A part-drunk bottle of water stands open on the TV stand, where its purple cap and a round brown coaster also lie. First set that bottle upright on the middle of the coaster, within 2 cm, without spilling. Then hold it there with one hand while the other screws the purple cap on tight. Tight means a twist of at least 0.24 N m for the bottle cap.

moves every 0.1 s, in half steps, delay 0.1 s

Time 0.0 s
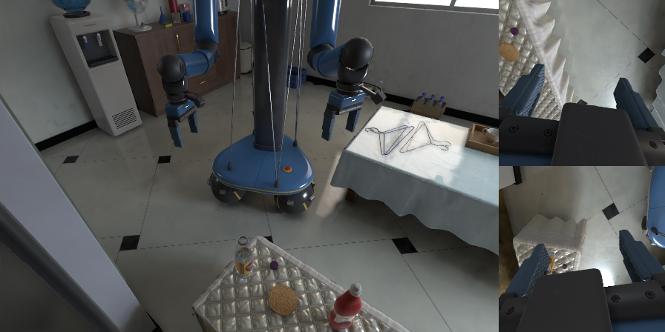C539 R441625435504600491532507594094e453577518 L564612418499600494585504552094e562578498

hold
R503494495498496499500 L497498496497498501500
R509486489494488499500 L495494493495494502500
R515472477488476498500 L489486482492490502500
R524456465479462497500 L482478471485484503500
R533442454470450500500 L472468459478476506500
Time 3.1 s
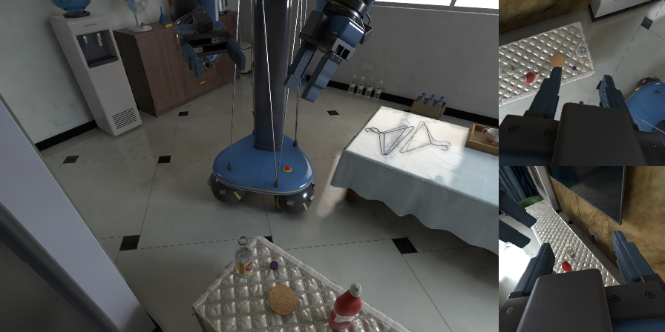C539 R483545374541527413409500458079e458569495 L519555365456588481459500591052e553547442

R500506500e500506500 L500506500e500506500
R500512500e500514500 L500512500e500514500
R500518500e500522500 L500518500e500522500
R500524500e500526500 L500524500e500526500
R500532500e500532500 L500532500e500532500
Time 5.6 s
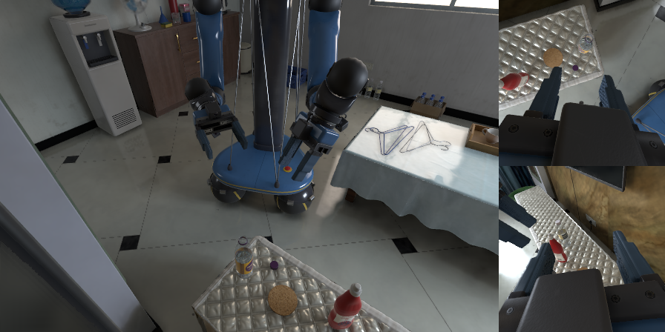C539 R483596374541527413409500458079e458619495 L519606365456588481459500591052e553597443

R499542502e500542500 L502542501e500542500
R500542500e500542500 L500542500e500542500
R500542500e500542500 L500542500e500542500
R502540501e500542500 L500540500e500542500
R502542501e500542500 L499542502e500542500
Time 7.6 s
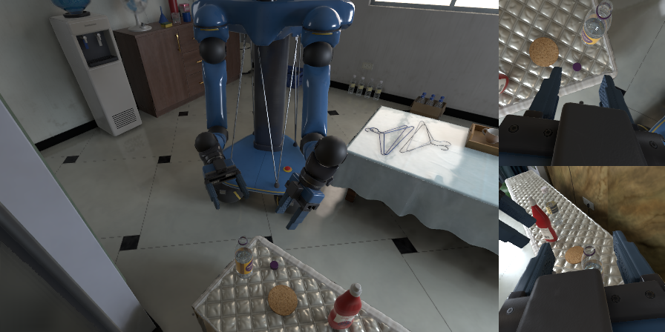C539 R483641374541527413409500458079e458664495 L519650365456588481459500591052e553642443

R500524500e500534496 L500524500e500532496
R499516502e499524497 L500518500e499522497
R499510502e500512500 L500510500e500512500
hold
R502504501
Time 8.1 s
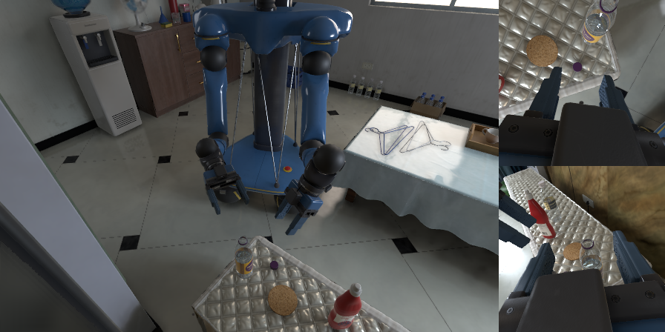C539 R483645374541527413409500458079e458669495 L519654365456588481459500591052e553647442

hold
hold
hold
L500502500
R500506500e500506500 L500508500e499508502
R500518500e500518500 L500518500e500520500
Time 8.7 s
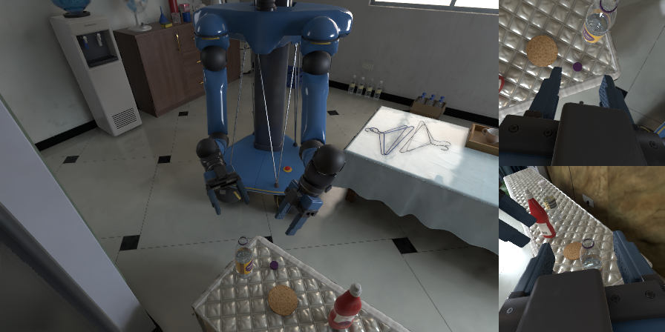C539 R483646374541527413409500458079e458669495 L519655365456588481459500591052e553647442

R500532500e500532500 L500532500e500534500
R500542500e500540500 L500542500e499542502
R500550500e500544504 L500552500e500548504
R500550500e500544504 L500550500e500546504
R500544500e499542502 L499544502e501544503
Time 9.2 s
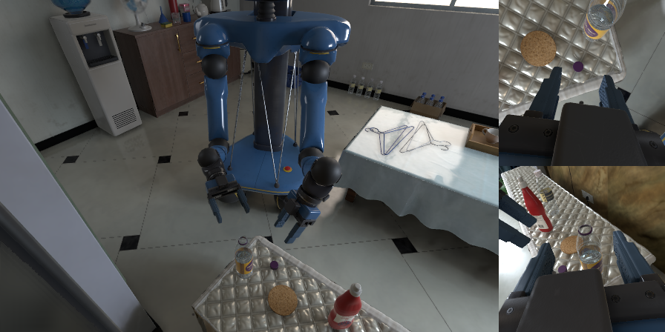C539 R483658374541527413409500458079e458680495 L519667365456588481459500591052e553658443

R500538500e500540500 L499538502e500542500
R500538500e500540500 L500538500e500540500
R500540500e500540500 L500538500e500540500
R500538500e500540500 L500538500e500540500
R499538502e500540500 L500540500e500540500
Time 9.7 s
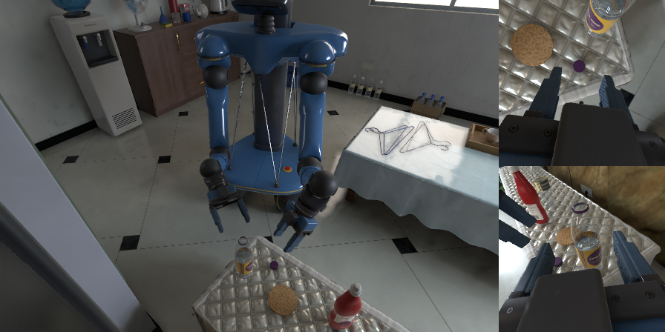C539 R483669374541527413409500458079e458691495 L519678365456588481459500591052e553670443

R500538500e500540500 L500538500e500540500
R500540500e500540500 L502540501e500542500
R500538500e500540500 L500538500e500540500
R500530500e500538496 L500530500e499536497
R500516500e500528496 L500516500e500526496
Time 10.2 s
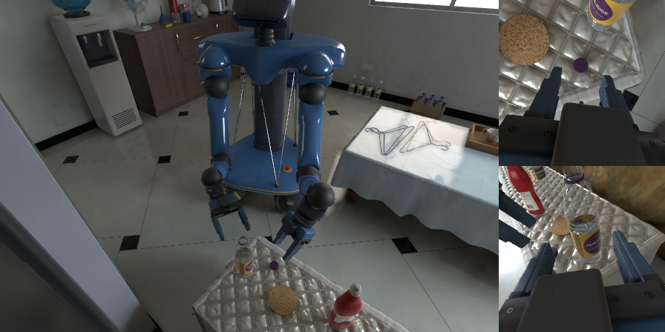C539 R483679374541527413409500458079e458702495 L519689365456588481459500591052e553680443

hold
hold
hold
hold
hold
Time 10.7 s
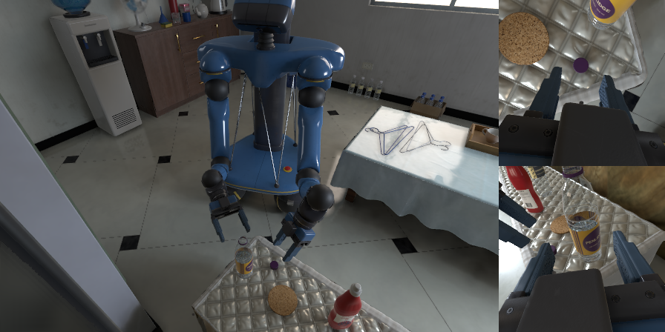C539 R483679374541527413409500458079e458703495 L519689365456588481459500591052e553682442

R502502492 L498504499500496500500
R508504482 L495508497497490501500
R515506465 L490512494496480503500
R521508450 L486518492495472504500
R523508442 L484524491494468506500
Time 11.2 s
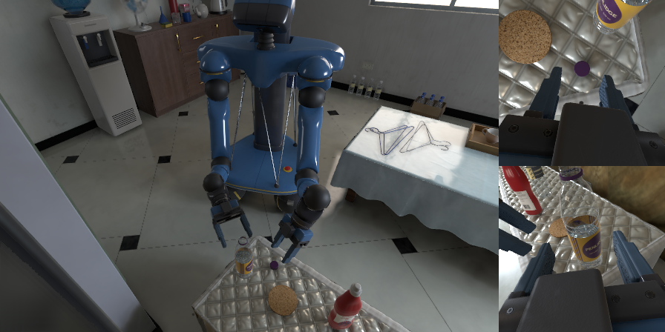C539 R486681366541527413409500458079e459701489 L518692363458587473447501585052e552685445

R526508441 L483528490493466508500
R524506449 L483528490493466508500
R518504460 L484526491493470508500
R513502473 L491520492496480507500
R508500482 L495514497498488503500
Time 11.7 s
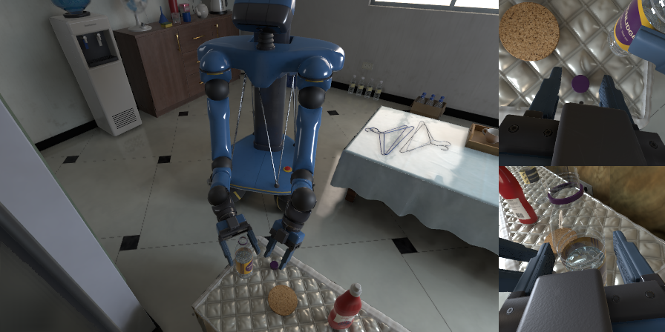C539 R492682354541527413409500458079e462694480 L513699361462582457426500567052e550692453

L498508499499494502500
R501498498
L500500500
hold
R500500500500500500496 L500500500
L500508500
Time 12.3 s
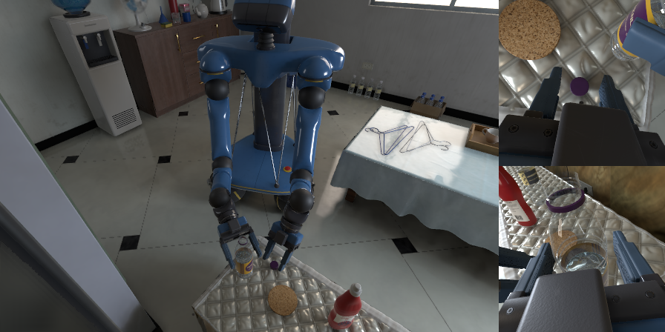C539 R492682353541527413409500458079e462693479 L513700361462581456424500565052e550693454

L500516500
L500522500
L500518500
R500498500500500500496 L500510500
hold
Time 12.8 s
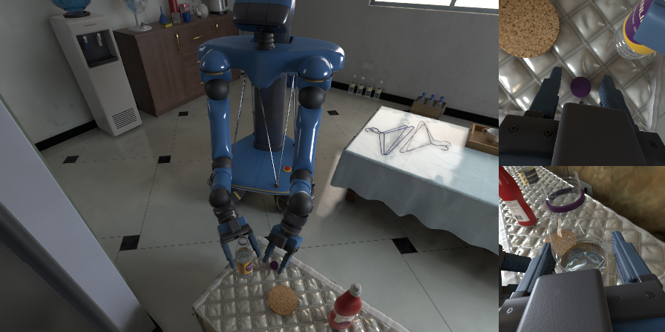C539 R492682353541527413409500458071e462693479 L513704361462581456424500565052e550694456

R499500502500500500496
L501500503500500500496
R500500500500500500496
L500500500
R500498500500500500496 L500500500500500500496
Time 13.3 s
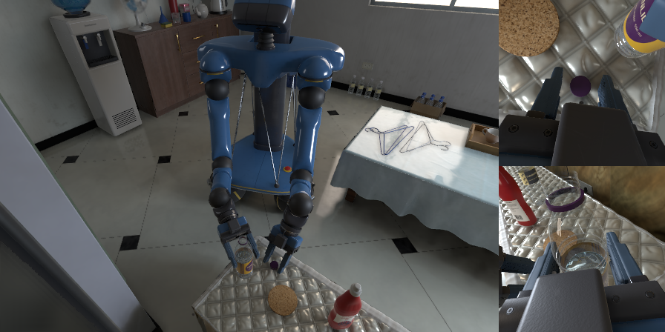C539 R492682353541527413409500458063e462693479 L513705361462581456424500565048e550694456

L500498500500500500496
R500500500500500500496 L500498500500500500496
R500500500 L500498500500500500496
R500500500499500502496 L500500500500500500496
L500500500500500500496
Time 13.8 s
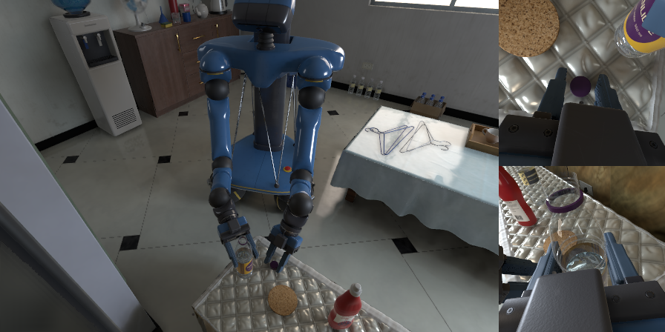C539 R492682353541527413409500458056e462693479 L513704361462581456424500565037e550694456

R500500500500500500496 L500500500500500500496
L500500500500500500496
R500500500500500500506 L500500500500500500496
L500500500500500500496
R500500500500500500506 L500500500500500500496
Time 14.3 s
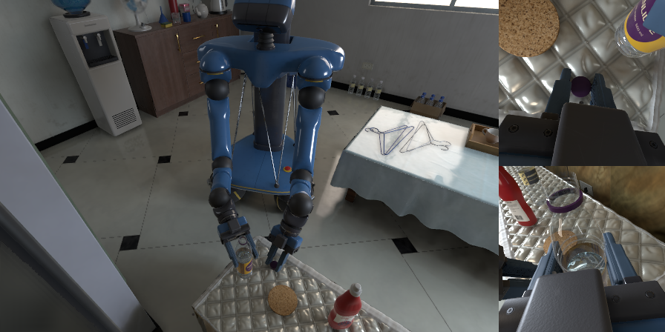C539 R492682353541527413409500458055e462693479 L513705361462582456424500565028e550694456

L500498500500500500496
hold
R500500500499500502506 L500500500500500500496
hold
hold
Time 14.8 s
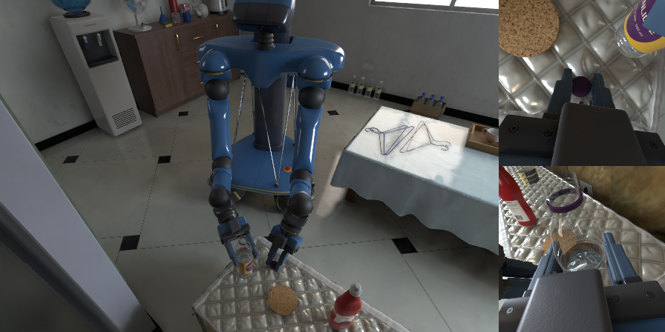C539 R492682353541527413409500458055e462693479 L513705361462582456424500565027e550694456

hold
L500486500
L501470498500498500500
L504444497500496500500
R500498500 L506422494500494500500
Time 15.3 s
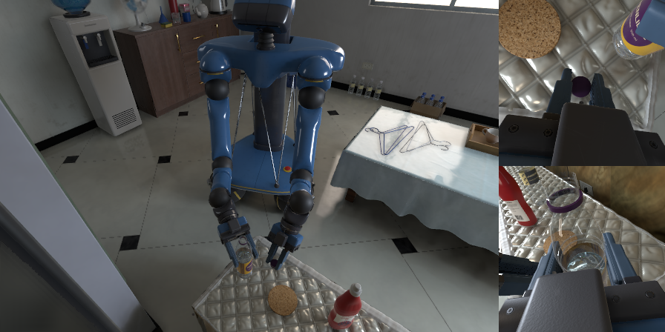C539 R492682353541527413409500458055e462693479 L513698361463581455423500564027e549692453

R500492500 L510404490500488500500
R504482497 L513392484500484500500
R516468488500502500500 L517388482501482498500
R532464476500506500500 L521390479501480498500
R548474463500508500500 L520392477500478500500
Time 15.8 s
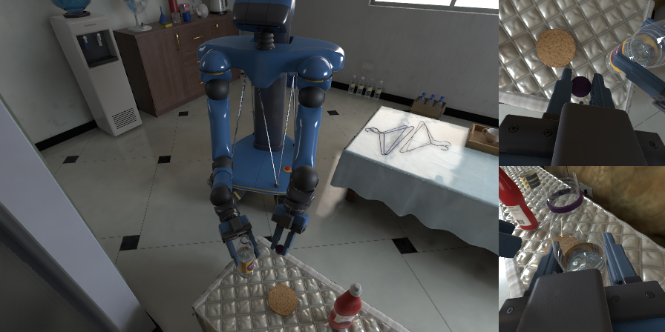C539 R496677350539527412409500460055e464690476 L517670356471582451414500552027e547678440

R561488456500508500500 L518394471500474500500
R565496454500508500500 L514400458500464500500
R564500451500510500500 L509414443500456500500
R565500449500510500500 L501448436500454500500
R563500453500508500500 L495482440498456499500
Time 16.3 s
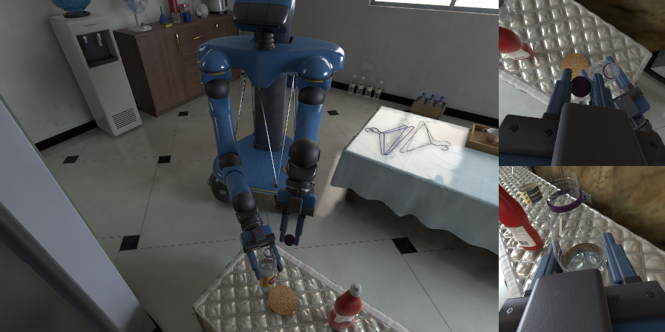C539 R513677336531527409405500467055e475677466 L521646343489582445402500519027e541656429

R549508466500506500500 L495504451498466499500
R533518477500504500500 L493510467498476499500
R518520489 L495514476496484500500
R506516497 L496514482496488500500
L499510490
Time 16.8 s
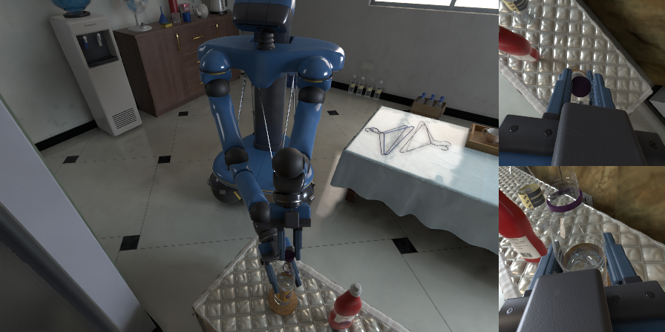C539 R521681331528527408404500470055e481668461 L520649334502581442400500497027e536651428

R500502500 L499502497500498500500
hold
hold
L500502500500492500500
L502504501500482500500
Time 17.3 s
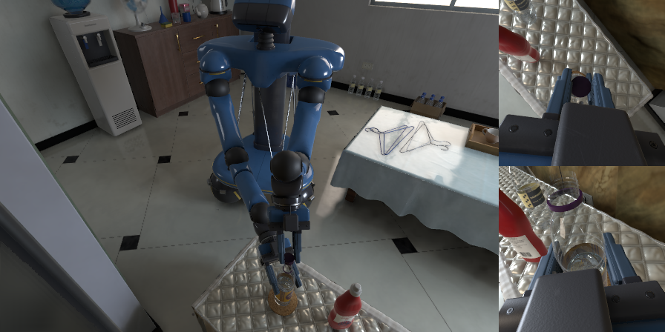C539 R521681331528527408405500470055e481667461 L520649334504581442400500493027e536650428

L502506501502470501500
L505510503502456501500
L505512503500446500500
L505512503498440499500
L505512503500442500500
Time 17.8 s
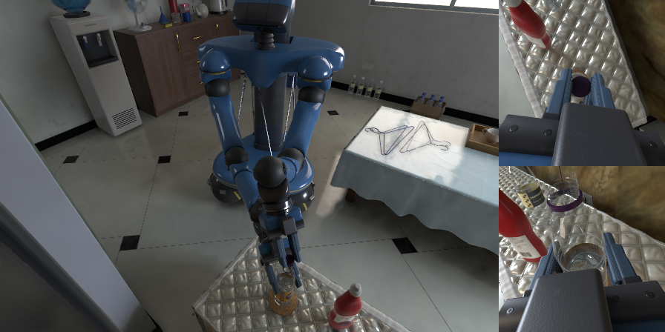C539 R521681331528527408404500470055e481668461 L521652334528582449412500452027e530644429

L503510504500448500500
L503508504500464500500
L501504503500478500500
hold
L500500500
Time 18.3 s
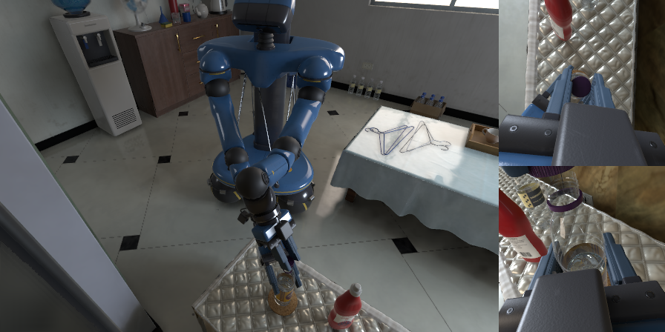C539 R521681331528527408405500470055e481668461 L521654335542582460430500428027e526633428

L500502500500500500500
hold
hold
L501500498
L502504497
L501506498
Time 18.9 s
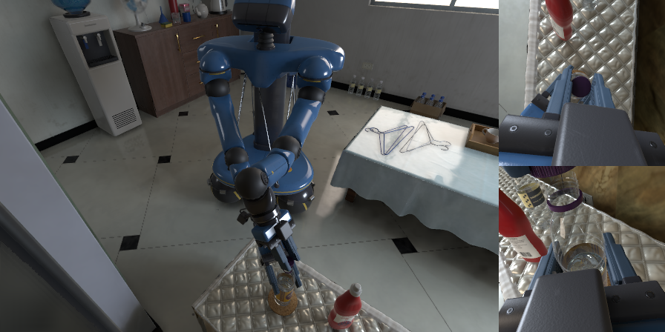C539 R521681331528527408405500470055e481668461 L521654335542582460431500428027e526632428

L500508500
L500510500
L500510500
L500510500
L500508500
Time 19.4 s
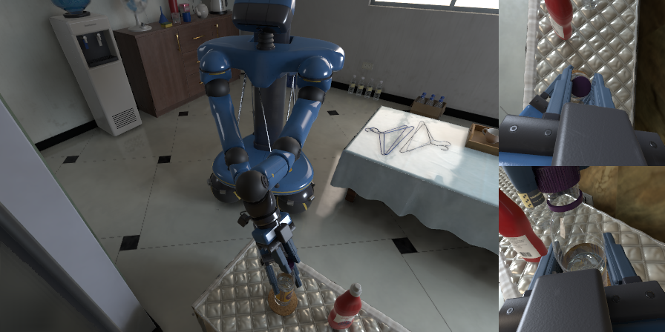C539 R521681331529527408405500470055e481668461 L521657335541582460430500428027e527635428

R500502500500502500500
L503504499
hold
hold
L501506498500508500500
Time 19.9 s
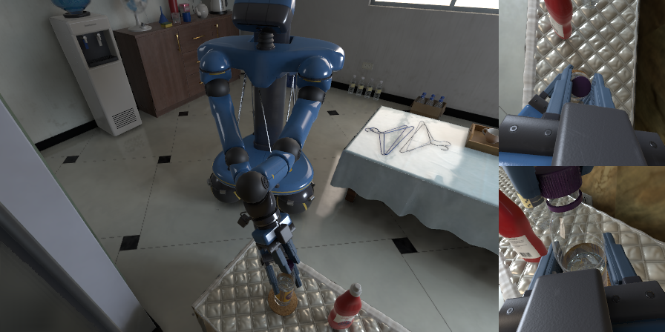C539 R521681331528527408404500471055e481668461 L521657335541582460430500428027e527635428

L499506497500518500500
L499506497501532498500
L497508496501544498500
L497508496500556500500
L496508495500566500500
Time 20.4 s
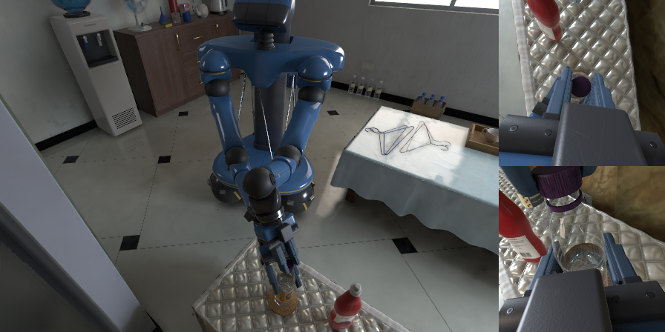C539 R521681331528527408404500471055e481667461 L521657334529582450413500450027e531649430

L495508497501570498500
L495508497501570498500
L496508500501568498500
L496508500501568498500
L496508500501570498500
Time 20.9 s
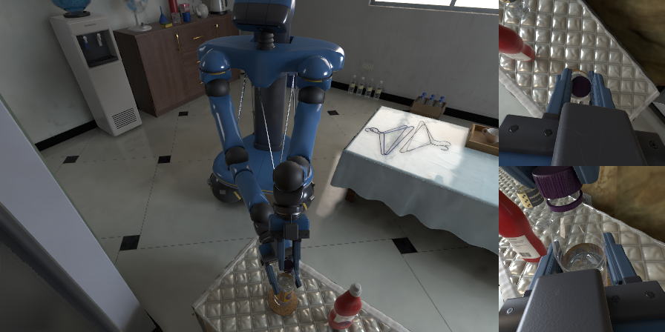C539 R521681331528527408404499471055e481667461 L519657334493581442401499512027e541657430

L496508500501570498500
L495508502501570498500
L496508503499570497500
L496508503499570497500
L498508503501566498500
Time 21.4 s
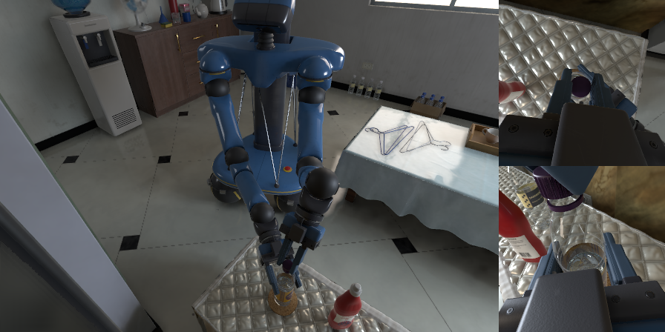C539 R521681330528527408404499471055e481667461 L518657335459581458428500570027e552651425

L498508503501560498500
L498508503499550497500
L499506502499538497500
L500506500501526498500
L500506500500514500500
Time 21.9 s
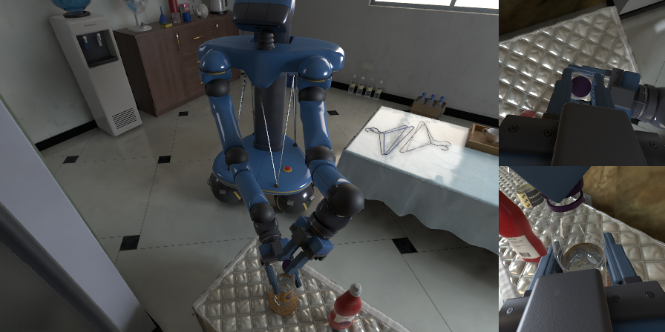C539 R521681330528527408404499471055e481667461 L517658335445581481467500595027e555635421

L500506500498504499500
hold
hold
L500500500500500500500
hold
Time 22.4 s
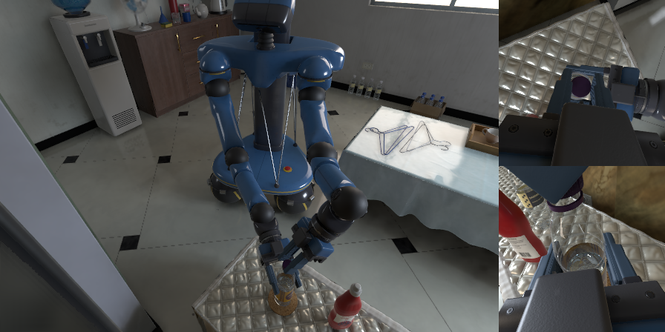C539 R521681331528527408404499471055e481668461 L517658336444581483471500596027e556635421

hold
hold
L500500500500500500512
hold
hold
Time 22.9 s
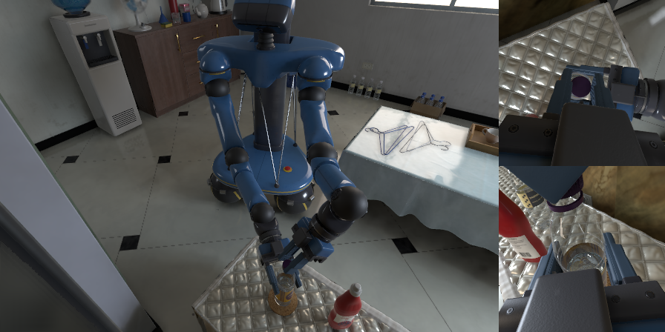C539 R521681331528527408404499471055e481668461 L517658336444581483471500596027e556635421

hold
hold
L501502498501490498500
L500504496500476496500
L500504496499458497500
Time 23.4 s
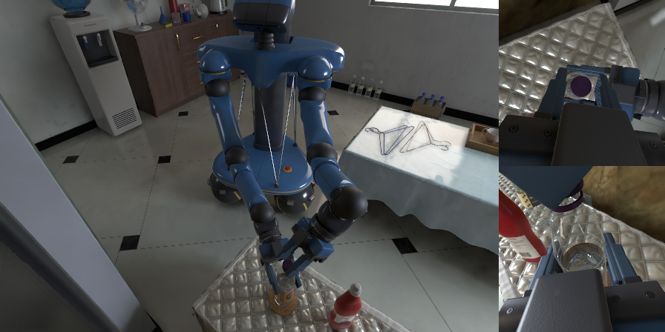C539 R521681331528527408404499471055e481668461 L518658335446582480465500594039e555639422

L502502497500442500500
L505502496500428500500
L503500495500418500500
L505500496500414500500
L506500497500412500500
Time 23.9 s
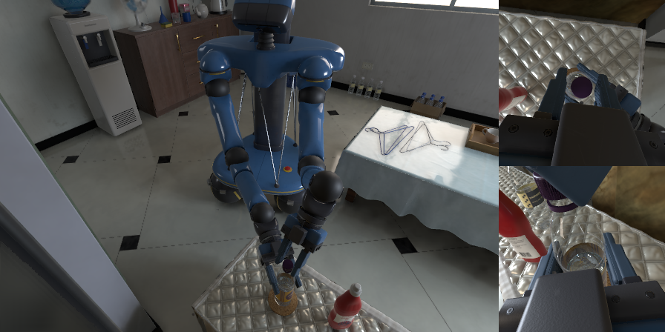C539 R521681331528527408404500471055e481668461 L518658334469582452416500555039e546656428

L505500498500412500500
L505500498500412500500
L507500499500412500500
L508498502500412500500
L507500504500418500500
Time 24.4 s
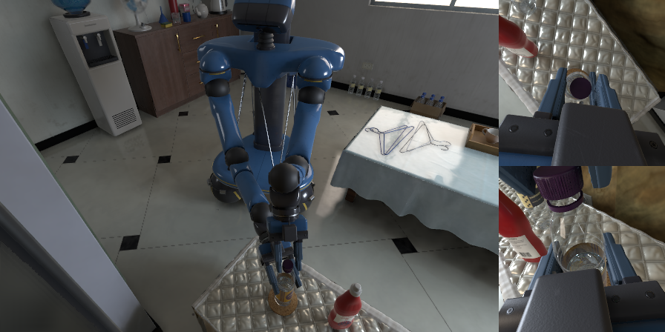C539 R521681331528527408404500471055e481668461 L520658334514582444403500475039e533652430

L505500503500428500500
L503498502500446500500
L503498502500462500484
L501500503500478500500
L500500500500492500500
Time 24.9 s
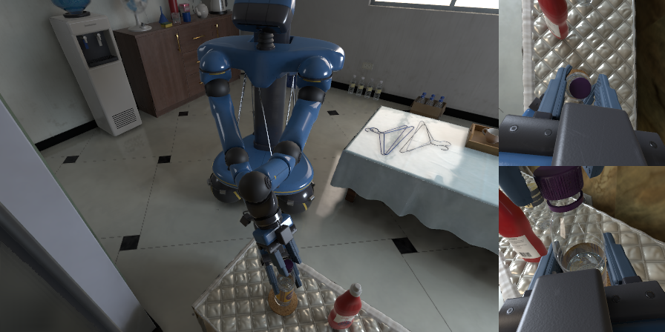C539 R521681331528527408404500471055e481668461 L521658334541582460429500429039e527635428

hold
hold
hold
hold
hold
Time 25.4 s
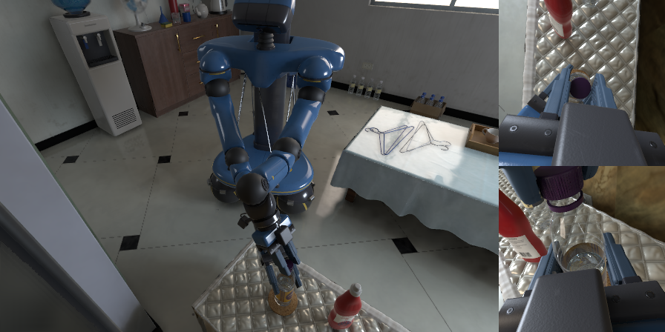C539 R521681331528527408404500471055e481668461 L521658334541582460430500428027e527634428

hold
L500500500500508500495
L498500499500518500500
L498500499500532500500
L497502498500546500500
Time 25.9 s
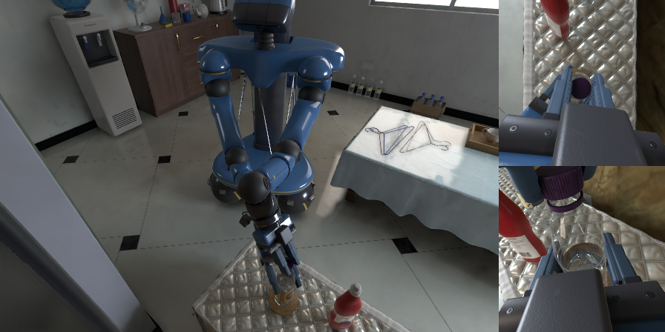C539 R521681331528527408404500471055e481668461 L521658334537582456424500435027e528642429

L497502498500556500500
L495502497500564500500
L494502499502566501500
L494502499503566499500
L496502500501566498500
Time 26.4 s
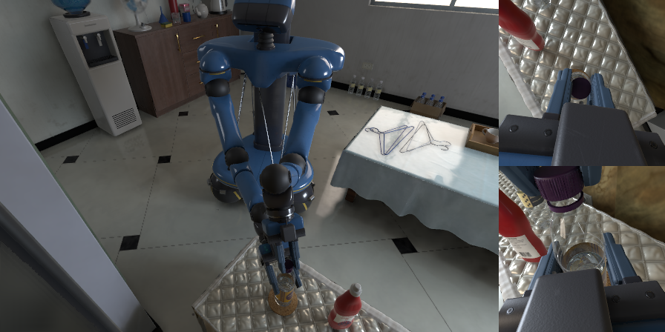C539 R521681331528527408404499471055e481668461 L520658334508582443401500486027e537656430

L495502502500568500500
L495502502500566500500
L496502503501566498500
L496502503501566498500
L496502503501566498500
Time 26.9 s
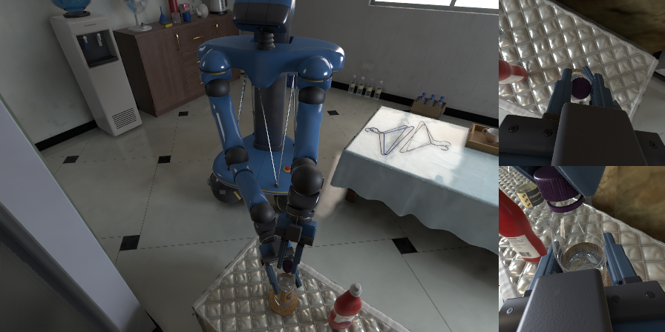C539 R521681331528527408404499471055e481667461 L518658334472582449412500548027e547656428

L498502503501566498500
L498502503501566498500
L500502504501560498500
L500502504500552500500
L501502503501538498500
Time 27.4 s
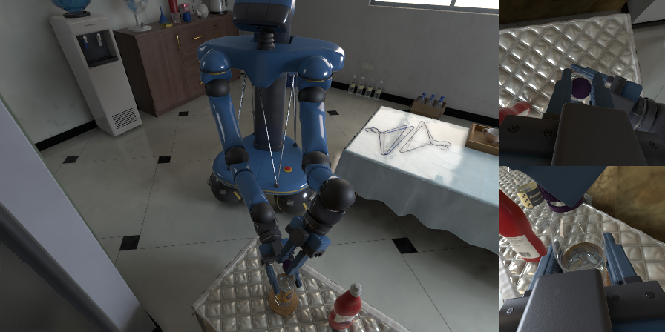C539 R521681331528527408404499471055e481667461 L517659335448582474455500589027e554642422

L502502501501526498500
L502500501501514498500
hold
hold
L503500499500500500512
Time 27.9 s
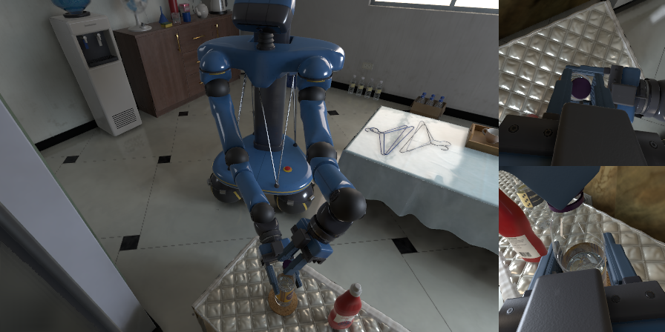C539 R521681331528527408404499471055e481667461 L517659336445582484471500596027e555635421

hold
hold
hold
L500500500501498498500
L500498500501488498500
